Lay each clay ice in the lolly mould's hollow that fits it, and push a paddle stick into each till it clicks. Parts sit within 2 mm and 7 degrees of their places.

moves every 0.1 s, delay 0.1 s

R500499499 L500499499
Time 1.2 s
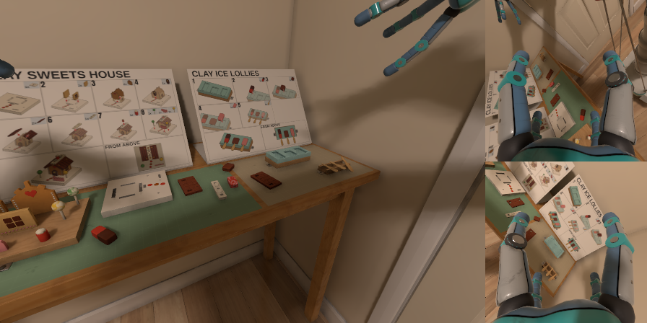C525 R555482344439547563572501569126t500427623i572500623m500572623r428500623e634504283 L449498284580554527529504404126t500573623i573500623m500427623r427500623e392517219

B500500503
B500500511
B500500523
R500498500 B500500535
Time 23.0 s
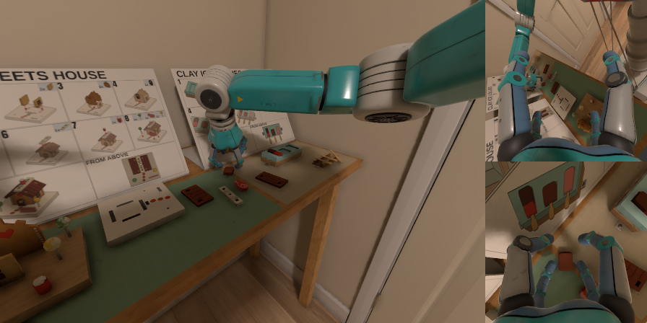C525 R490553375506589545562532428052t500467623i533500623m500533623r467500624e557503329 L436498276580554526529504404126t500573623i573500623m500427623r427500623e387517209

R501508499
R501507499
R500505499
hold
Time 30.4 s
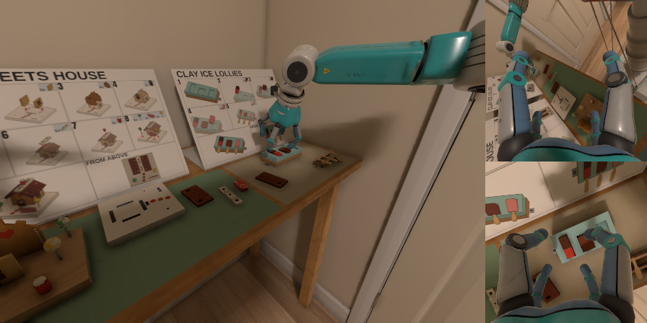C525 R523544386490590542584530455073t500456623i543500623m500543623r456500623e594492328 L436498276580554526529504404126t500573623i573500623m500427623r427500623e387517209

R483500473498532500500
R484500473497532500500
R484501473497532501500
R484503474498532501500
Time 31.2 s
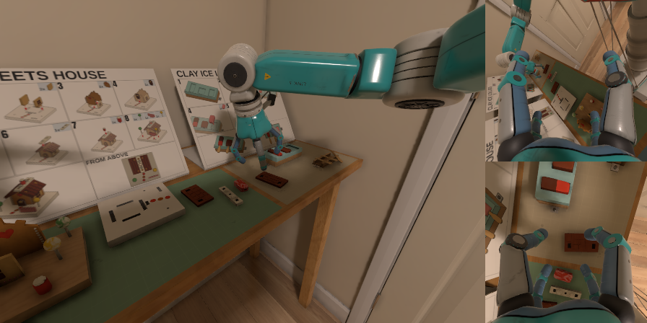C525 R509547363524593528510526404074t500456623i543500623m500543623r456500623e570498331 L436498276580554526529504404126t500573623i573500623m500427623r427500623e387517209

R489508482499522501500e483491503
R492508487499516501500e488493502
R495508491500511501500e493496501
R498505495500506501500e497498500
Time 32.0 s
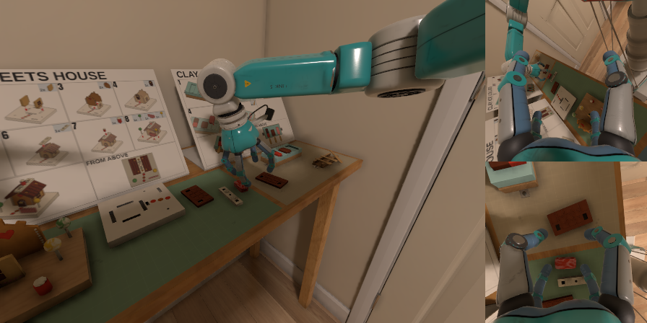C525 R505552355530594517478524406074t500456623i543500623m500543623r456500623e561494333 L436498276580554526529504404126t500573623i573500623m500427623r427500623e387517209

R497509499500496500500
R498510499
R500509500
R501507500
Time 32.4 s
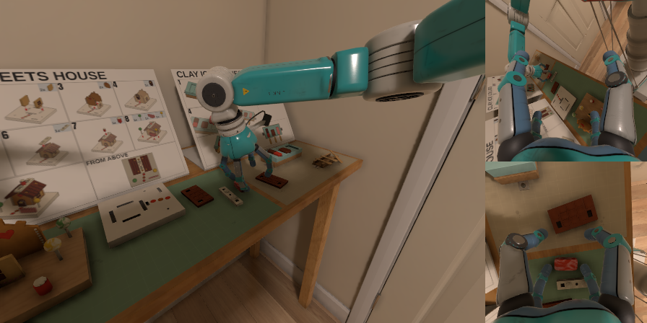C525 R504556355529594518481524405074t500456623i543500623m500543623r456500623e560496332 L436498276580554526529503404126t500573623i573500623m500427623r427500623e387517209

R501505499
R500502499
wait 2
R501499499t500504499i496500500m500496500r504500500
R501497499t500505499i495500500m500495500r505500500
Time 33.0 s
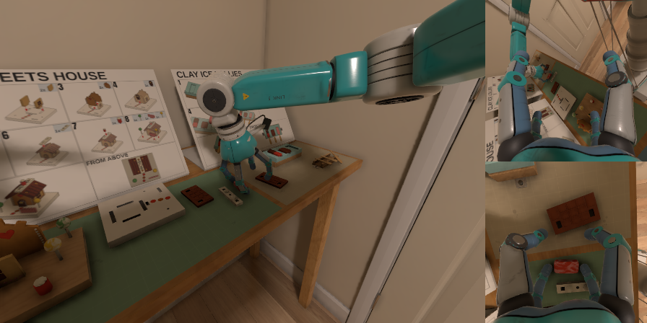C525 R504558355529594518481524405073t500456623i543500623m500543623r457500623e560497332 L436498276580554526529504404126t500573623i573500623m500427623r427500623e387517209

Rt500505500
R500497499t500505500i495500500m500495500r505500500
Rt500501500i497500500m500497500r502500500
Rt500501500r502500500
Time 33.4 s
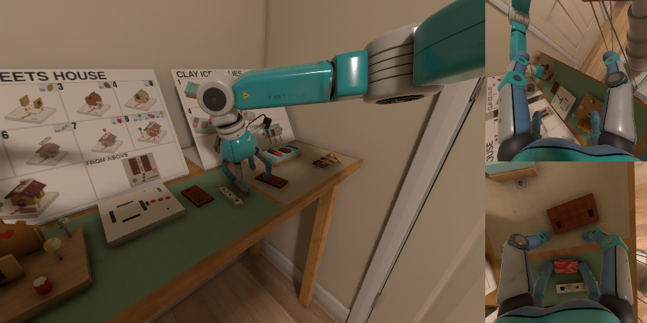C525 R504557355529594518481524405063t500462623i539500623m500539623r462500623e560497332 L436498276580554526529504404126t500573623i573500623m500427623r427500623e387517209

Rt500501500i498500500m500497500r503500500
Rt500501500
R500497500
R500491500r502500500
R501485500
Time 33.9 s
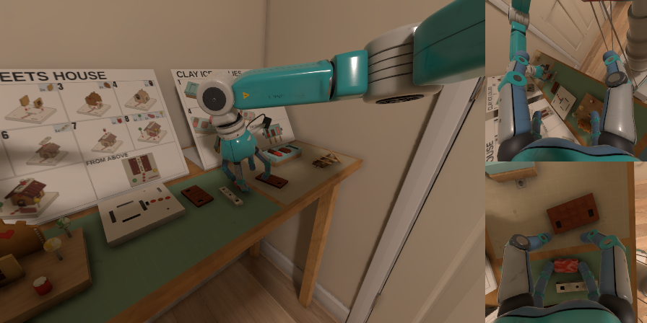C525 R504557355529594518481524405060t500463623i536500623m500537623r463500623e560496332 L436498276580554526529504404126t500573623i573500623m500427623r427500623e387517209

R506479506500499500500m500499500r501500500
R513476514r502500500
R521477524500498500500
R528480533500496500500m500498500
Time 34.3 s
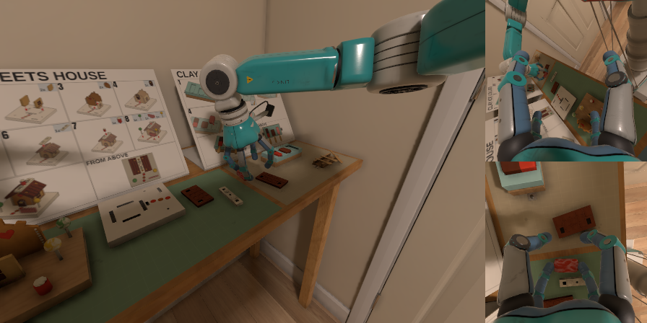C525 R507549358529594518482524405061t500463623i536500623m500537623r462500623e563492333 L436498276580554526529504404126t500573623i573500623m500427623r427500623e387517209

R534484541500496501500
R537488544500496501500r503500500
R538492545500496500500
R537495545501495500500m500497499
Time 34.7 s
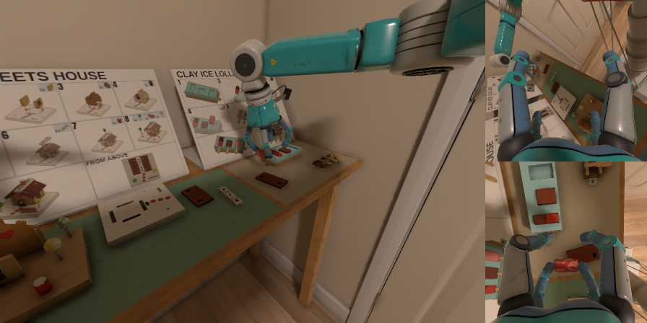C525 R520543375527594519487524404061t500463623i536500623m500537623r463500623e572486334 L436498276580554526529504404126t500573623i573500623m500427623r427500623e387517209

R537499545501495500500
R536502542501496500500
R531505536501497500500r503500499
R525507529501497500500r504500499
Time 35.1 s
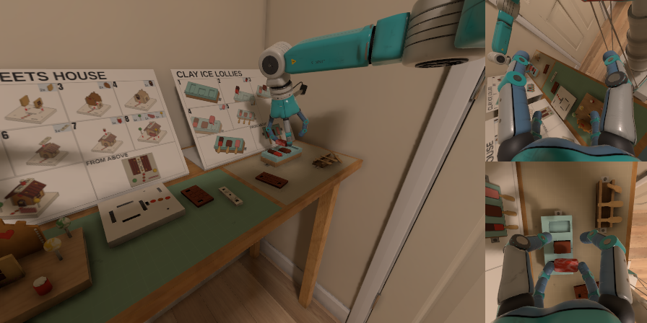C525 R536543395526594521494524403060t500463623i536500623m500537623r463500624e575484334 L436498276580554526529504404126t500573623i573500623m500427623r427500623e387517209

R518508520500497500500m500497499
R511507512
R506504506m500496500
hold
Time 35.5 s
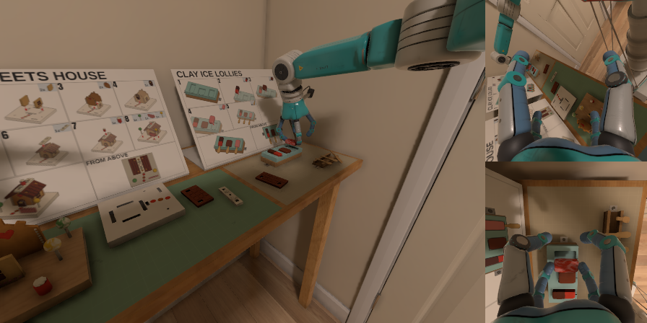C525 R544547405525594522497523403060t500463623i536500623m500537623r463500623e572485334 L436498276580554526529504404126t500573623i573500623m500427623r427500623e387517209

hold
hold
R501503500501500500500
R501507501m500495499
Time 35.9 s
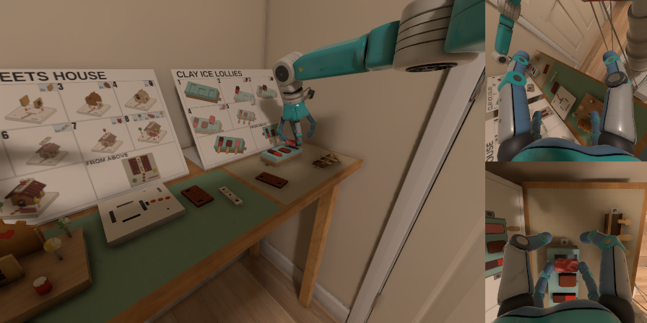C525 R544547406525594522497524403060t500463623i536500623m500537623r463500623e572485335 L436498276580554526529504404126t500573623i573500623m500427623r427500623e387517209

R500506501
R500503500r504500499
R500502499
R501502499
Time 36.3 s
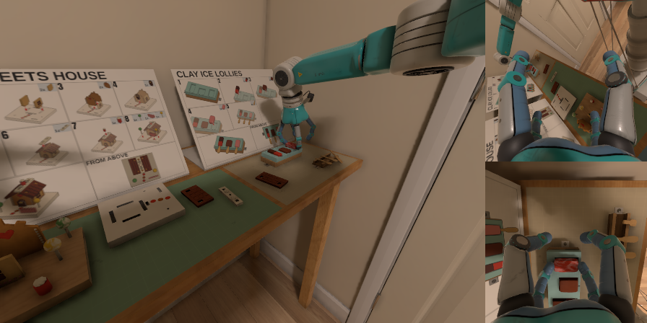C525 R544550406525594523497524403060t500463623i536500623m500537623r463500623e571486334 L436498276580554526529504404126t500573623i573500623m500427623r427500623e387517209

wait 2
Rr504500500
hold
Rt500495500i506500500m500501499r498500500
Rm500502499r497500500
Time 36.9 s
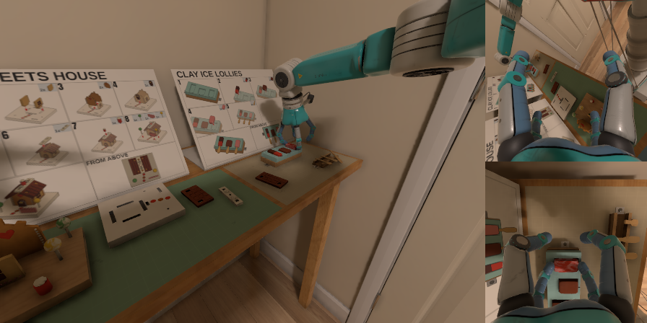C525 R544551406525594523497524403060t500463623i536500623m500537623r464500623e571487334 L436498276580554526529504404126t500573623i573500623m500427623r427500623e387517209

Ri505500500m500503500r496500500
Rm500502500r495500500
Rm500502500
R500499500m500502500r494500501
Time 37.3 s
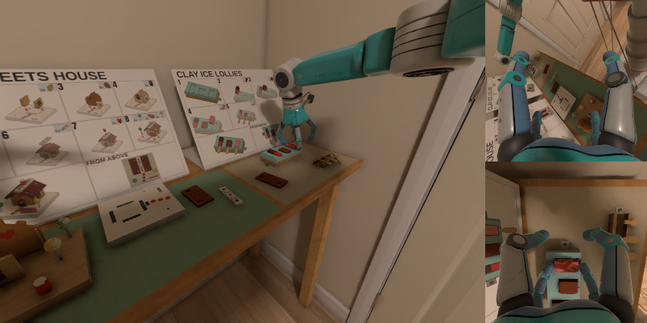C525 R544551406525594523497524403068t500459623i541500623m500540623r462500622e571487334 L436498276580554526529504404126t500573623i573500623m500427623r427500623e387517209

R500498500r494500501
R500497500r494500501
Rr494500501
Rr495500501
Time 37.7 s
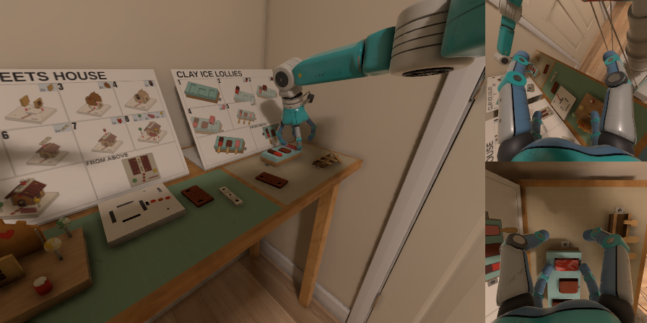C525 R544550406525594523497524403069t500459623i541500623m500541623r458500623e571487334 L436498276580554526529504404126t500573623i573500623m500427623r427500623e387517209

hold
hold
R500492499
R500485499500499499500
R502478499500496500500r501500499
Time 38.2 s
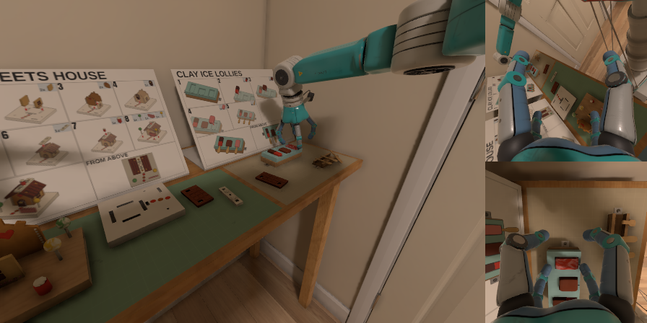C525 R544548406525594523498524403069t500459623i541500623m500541623r455500624e571486334 L436498276580554526529503404126t500573623i573500623m500427623r427500623e387517209

R504476497499493501500r503500499
R505479496497487501500
R506484495495482501500r502500500
R506490495495482501500
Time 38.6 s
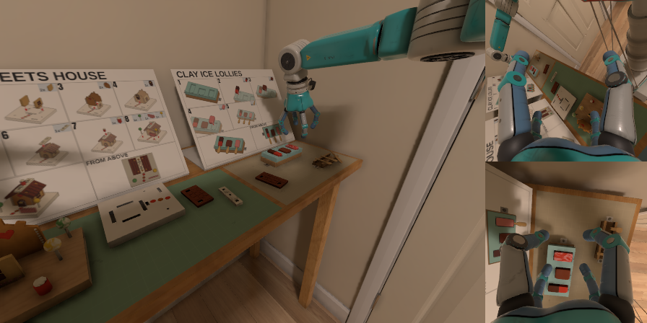C525 R545540405521595524512522403069t500458623i541500623m500541623r457500623e577482334 L436498276580554526529504404126t500573623i573500623m500427623r427500623e387517209

R506496496496484501500
R505500497498488501500
R503502498499492501500
R502501498499496500500
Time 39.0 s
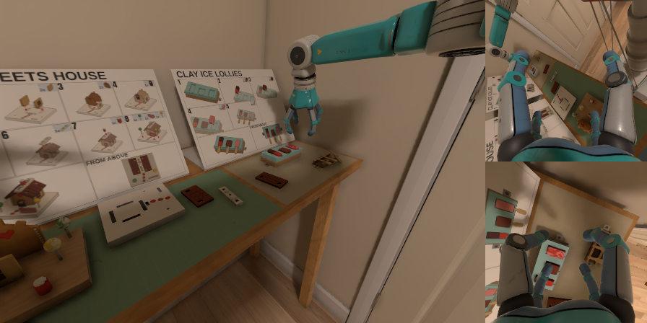C525 R547539404515596523532517407069t500458623i541500623m500541623r458500623e583480333 L436498276580554526529504404126t500573623i573500623m500427623r427500623e387517209

hold
R500499499
hold
Ri501500500
Rt500495502i509500501m500505502r493500501
Rt500485503i524500501m500515503r478500501
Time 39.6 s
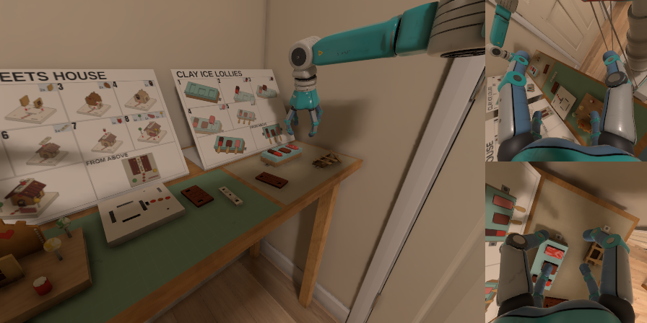C525 R548540404515596522534516407069t500458623i541500623m500541623r458500623e583480333 L436498276580554526529504404126t500573623i573500623m500427623r427500623e387517209

Rt500476502i540500494m500525502r463500496
Rt500478500i538500491m500526499r459500489
Rt500483497i529500488m500518497r470500488
Rt500490497i516500491r482500490
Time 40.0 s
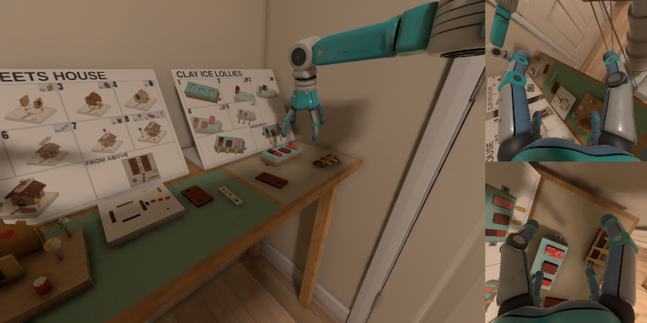C525 R548540404515596522534516407114t500436626i576500621m500564626r426500622e583480333 L436498276580554526529504404126t500573623i573500623m500427623r427500623e387517209

Ri510500493r491500494
Rt500498500i507500495r494500496
R501498499500499500500t500505501i505500496m500496500r494500496
R502498498499496500500t500513500m500488500
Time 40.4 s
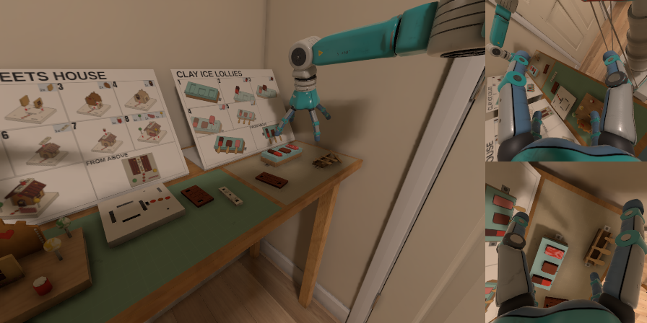C525 R548540404515596522534516407126t500427623i593500611m500572623r408500612e583480333 L436498276580554526529504404126t500573623i573500623m500427623r427500623e387517209

R503498496499492500500i501500499m500488500
R503497494499488500500t500510499m500489499
R504497493499485500500t500507500m500489500
R505498493498482500500t500506500m500488500
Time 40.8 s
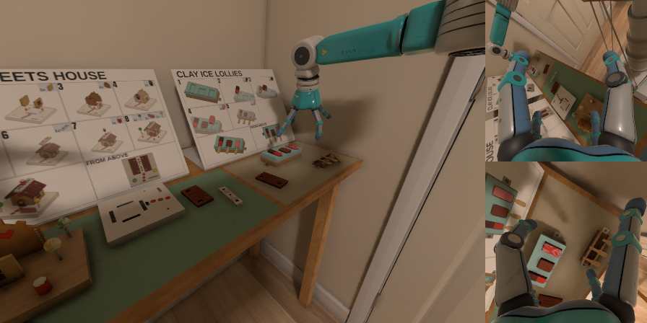C525 R548539402513597522544515412106t500440623i594500610m500559623r405500610e586480333 L436498276580554526529504404126t500573623i573500623m500427623r427500623e387517209

R506499492498480499500t500505500m500488500
R506499492498479499500t500505500m500488500
R506500491498479499500t500507500m500488500
R505500491498479499500t500508500m500488500
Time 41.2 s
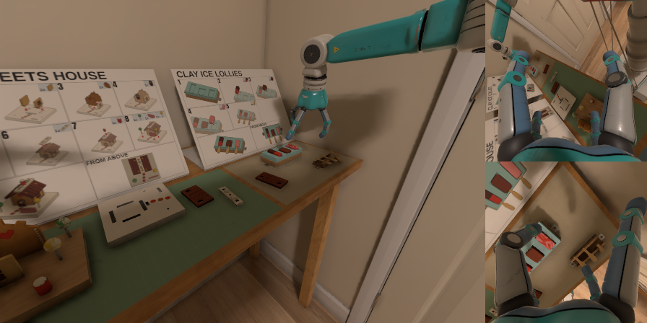C525 R550539399507597523568512428086t500447623i595500610m500546623r405500610e593478331 L436498276580554526529504404126t500573623i573500623m500427623r427500623e387517209

R505500491498479499500t500509500m500488500
R506501492498479499500t500508500m500488500
R505501492498480499500t500509500m500488500
R505501492498480499500t500512500m500488500
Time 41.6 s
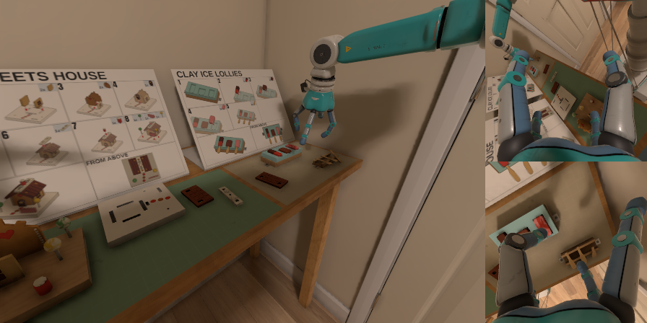C525 R553541395502598521588508453063t500457623i595500610m500533623r405500610e598478328 L436498276580554526529504404126t500573623i573500623m500427623r427500623e387517209

R505502491498479499500t500512500m500487500
R506502491498479498500t500512500m500488500
R506502491498479498500t500513500m500494500
R506503491499479499500t500513500m500495500
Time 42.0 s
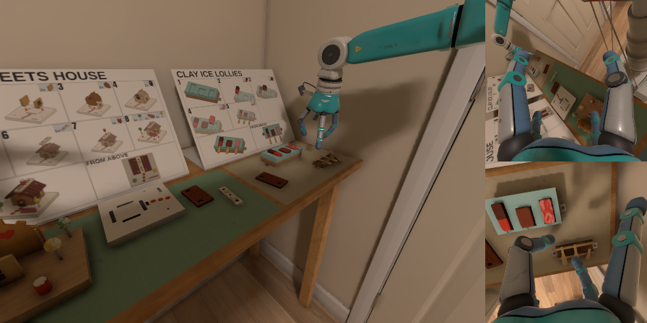C525 R555542392498598518598506482036t500470623i595500610m500519624r405500610e602477326 L436498276580554526529504404126t500573623i573500623m500427623r427500623e387517209

R505503492499479499500t500512500
R505504492499480498500t500505498i501500499m500489496r499500499
R505505491499480498500t500503499m500498499
R506505491498479498500t500502500i502500498r498500498
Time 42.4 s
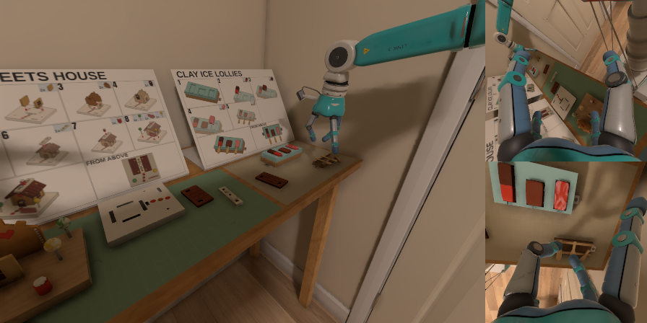C525 R557544388495599515599503513016t500484623i595500610m500514623r405500610e605477325 L436498276580554526529504404126t500573623i573500623m500427623r427500623e387517209

R506506492498479498500
R505507492499480499500
R505508492499480499500
R505509493499483498500
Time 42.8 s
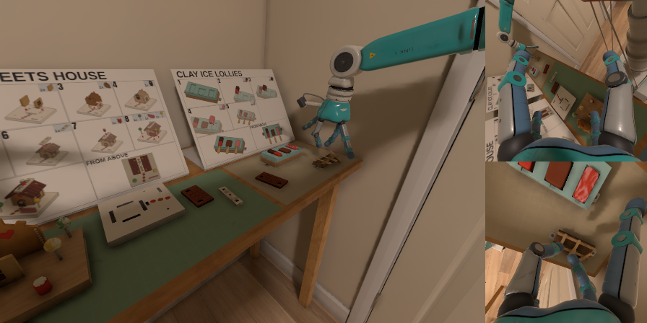C525 R559547385493599511590501543014t500486623i594500610m500513623r405500610e607477323 L436498276580554526529504404126t500573623i573500623m500427623r427500623e387517209

R503509494499486499500
R502508495500489499500
R502507496500493499500
R502504498500497500500
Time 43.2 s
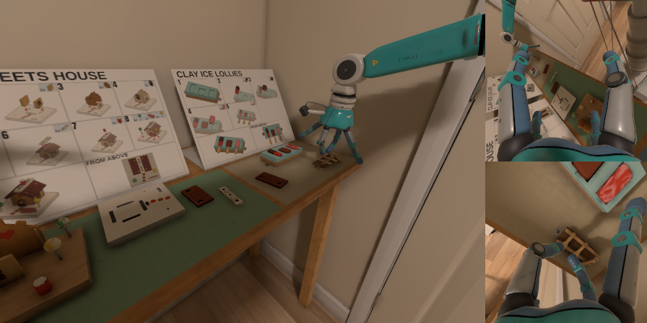C525 R560552382493599508579500562014t500486623i594500610m500513623r405500610e608478322 L436498276580554526529504404126t500573623i573500623m500427623r427500623e387517209

hold
R500499500500500500500
hold
R500499499
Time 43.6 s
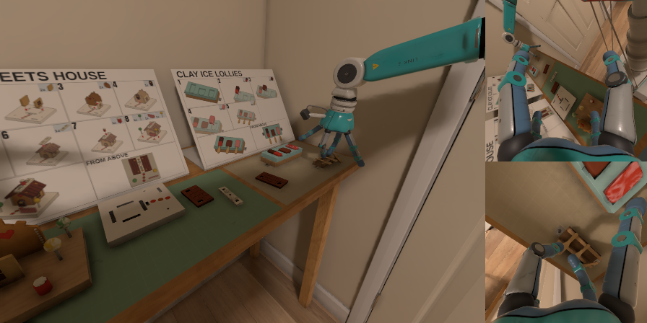C525 R561553382493599508577500564014t500486623i594500610m500513623r405500610e608479322 L436498276580554526529504404126t500573623i573500623m500427623r427500623e387517209

R501505498500498500500
R502511497500496500500
R502511498
R502507499
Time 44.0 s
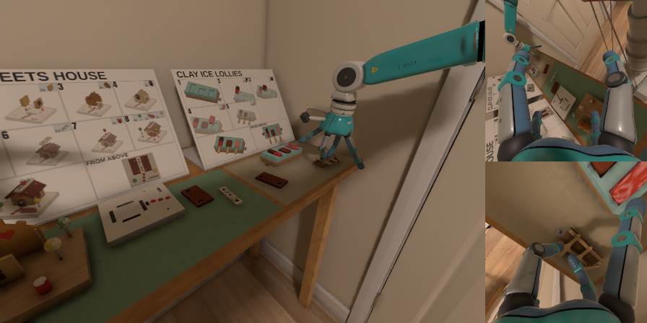C525 R561556381493599508575500566014t500486623i594500610m500513623r405500610e608480322 L436498276580554526529504404126t500573623i573500623m500427623r427500623e387517209

R501502499
hold
Rt500504500i502500498m500497500r498500498
Rm500496500
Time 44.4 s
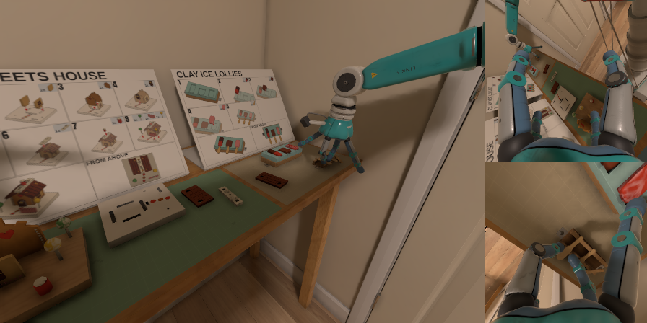C525 R561558381492599508574501567013t500487623i594500610m500513623r405500610e608481322 L436498276580554526529504404126t500573623i573500623m500427623r427500623e387517209

Rt500505500
Rt500505500m500496500
Rt500504500m500496500
Rt500499500m500495500
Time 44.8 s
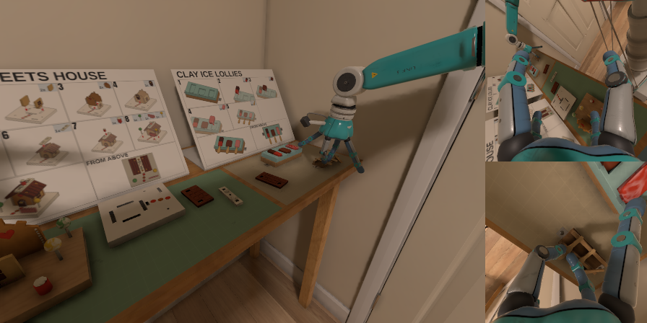C525 R561557381492599508574501567004t500492623i594500610m500509623r406500610e608481322 L436498276580554526529504404126t500573623i573500623m500427623r427500623e387517209

Rt500503498i502500498m500495497r499500499
Rt500507496i499500500m500490494r501500500
Rt500509496i497500503m500488493r503500503
Rt500509496i495500504m500488493r505500504
Ri495500503r505500504
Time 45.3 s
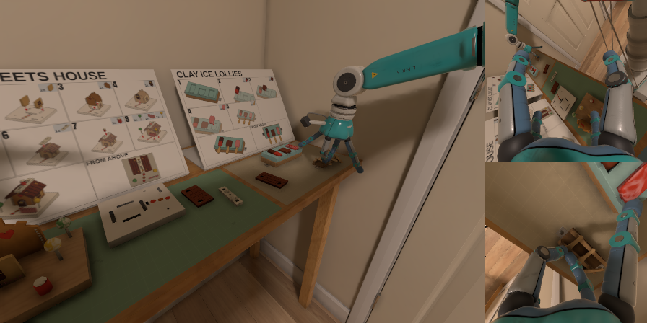C525 R561557381493599508574500567000t500494622i591500613m500507622r409500613e608481322 L436498276580554526529504404126t500573623i573500623m500427623r427500623e387517209

Ri496500503r505500503
Rt500508495i495500503r504500503
Ri494500504r503500502
R500496500i496500503r504500503
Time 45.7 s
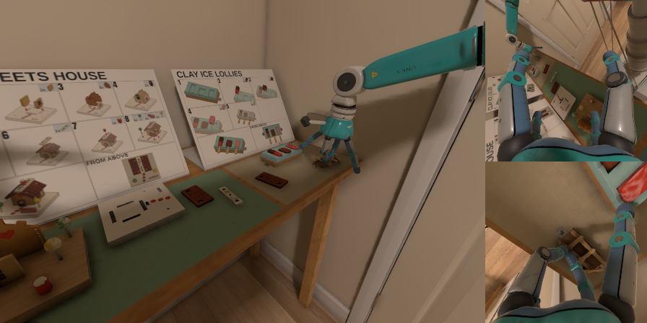C525 R561557381493599508574500567000t500494623i586500617m500507623r414500617e608481322 L436498276580554526529504404126t500573623i573500623m500427623r427500623e387517209

R499491500i496500502r502500501
R494482504
R488478508i500500499
R481483514i498500501
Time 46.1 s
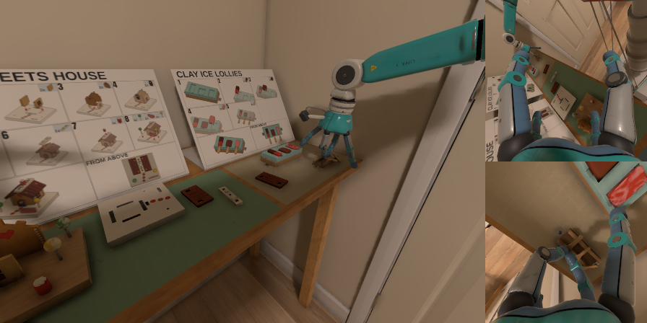C525 R559553382493599508574500567000t500494623i581500620m500507623r418500620e608479323 L436498276580554526529504404126t500573623i573500623m500427623r427500623e387517209

R477492518501500501500i496500502
R481500515
R487504510
R494503504
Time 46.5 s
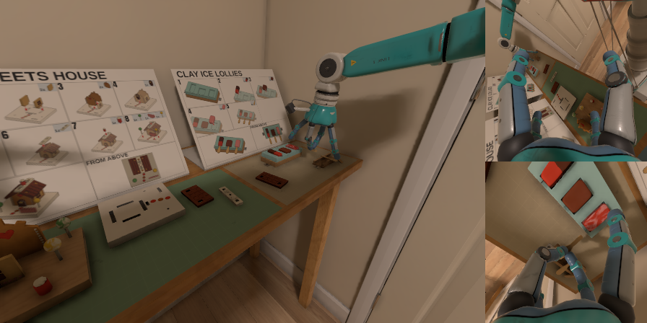C525 R551550389492599508574500567000t500494623i578500621m500507623r420500621e600481327 L436498276580554526529504404126t500573623i573500623m500427623r427500623e387517209

hold
Ri498500501
hold
R501499500
R500500500
R499502500
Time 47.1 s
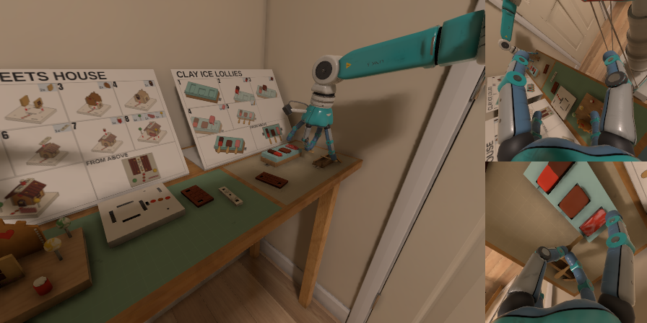C525 R550551390492599509574500567000t500494623i576500622m500507623r420500621e598482328 L436498276580554526529504404126t500573623i573500623m500427623r427500623e387517209

R499503500
R500503501
R501502501
R501501501
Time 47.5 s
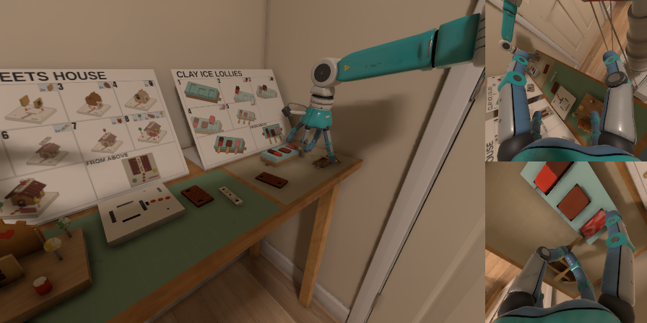C525 R550553390492599509574500567000t500494623i575500622m500507623r420500621e597483328 L436498276580554526529504404126t500573623i573500623m500427623r427500623e387517209

hold
hold
hold
R500499499t500514491i502500499m500480486r494500496
R499499498t500521484m500471475
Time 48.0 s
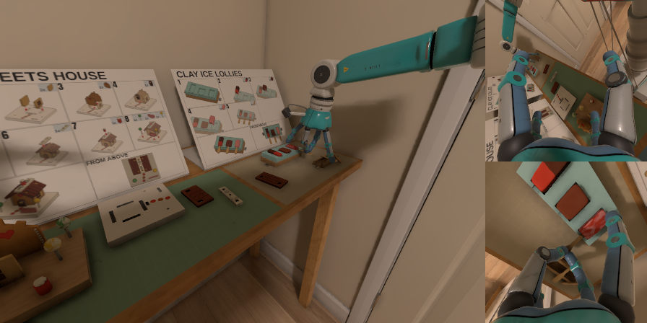C525 R550553391492599509574500567000t500494623i575500622m500507623r420500621e596484328 L436498276580554526529504404126t500573623i573500623m500427623r427500623e387517209

R498499500t500522483i501500499m500469473r495500497
R497498502
R496498504i499500500
R495498505
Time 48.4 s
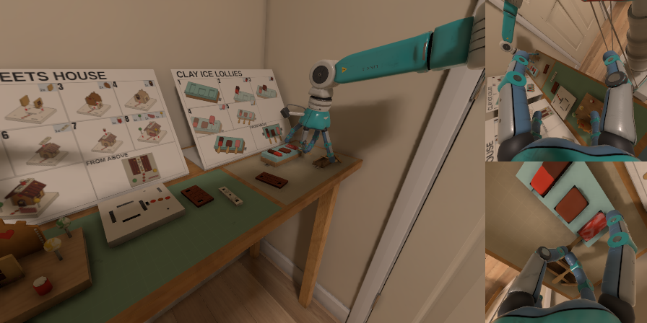C525 R549553391492599509574500567000t500494622i576500621m500507623r416500618e595484329 L436498276580554526529504404126t500573623i573500623m500427623r427500623e387517209

R493498506
R492498508
R493498506
hold
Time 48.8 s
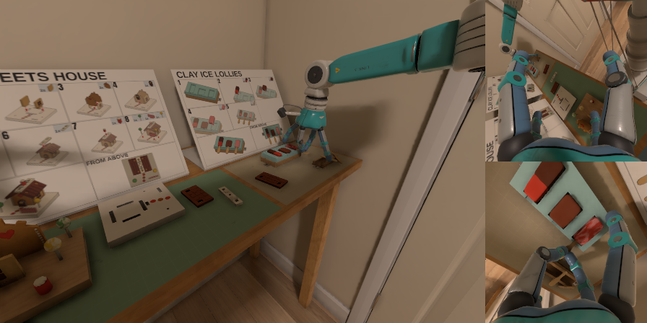C525 R547554394492599508574500567000t500494622i576500622m500507623r415500618e591485330 L436498276580554527529504404126t500573623i573500623m500427623r427500623e387517209

R499498499
R501498497
R502498497
hold
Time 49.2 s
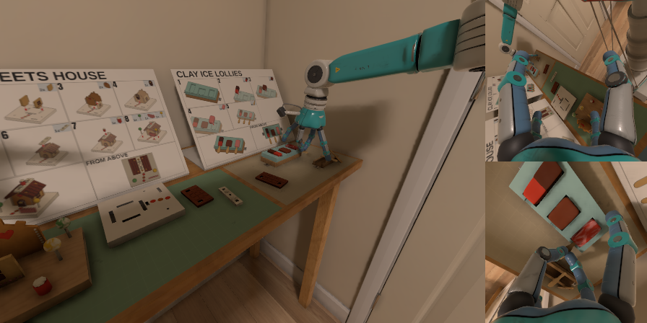C525 R547553393492599509574500567000t500494622i576500622m500507623r415500618e592485330 L436498276580554526529503404126t500573623i573500623m500427623r427500623e387517209

hold
Rm500469474
Rt500515489i505500498m500476482r497500498
Rt500502497i512500494m500492494r496500497
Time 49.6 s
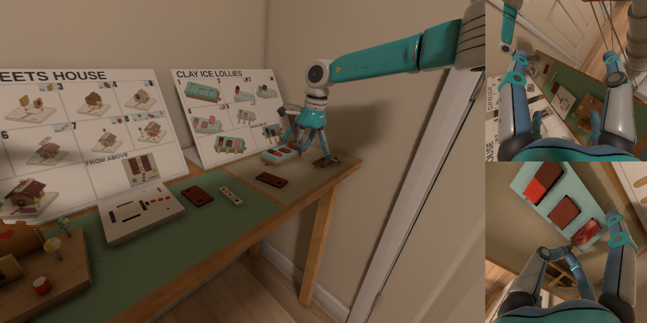C525 R547553393492599509574500567000t500495622i576500621m500507623r415500618e592485330 L436498276580554526529503404126t500573623i573500623m500427623r427500623e387517209

Rt500493501i517500489m500505500r491500493
Rt500491501i514500490m500507500
Rt500491502i510500492m500509501r493500494
Rt500496501i506500495m500505501r494500495
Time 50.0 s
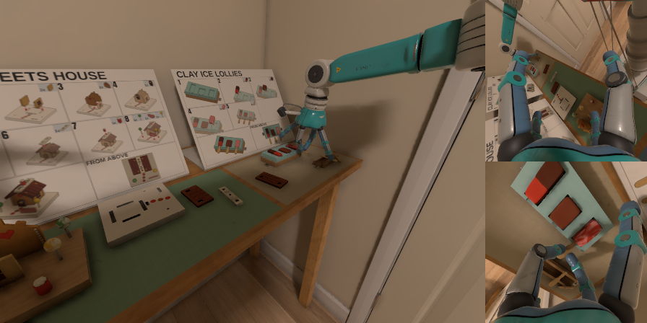C525 R547553393492599509574500567009t500488623i591500612m500511622r408500612e592485330 L436498276580554526529504404126t500573623i573500623m500427623r427500623e387517209

Rr497500497
Rt500501500r497500497
Rr498500498
hold
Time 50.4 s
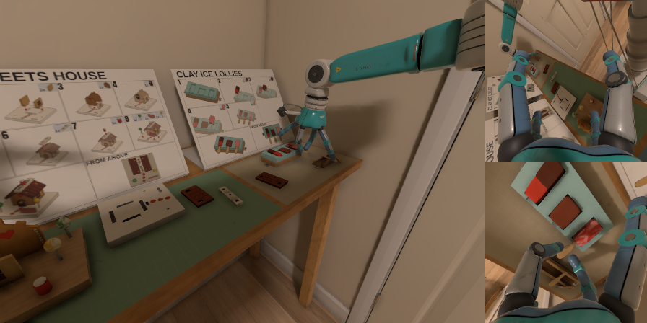C525 R547553393492599509574500567015t500486623i596500609m500514623r405500610e592485330 L436498276580554526529504404126t500573623i573500623m500427623r427500623e387517209

hold
R500494499
R502489499
R509488497
R518490493
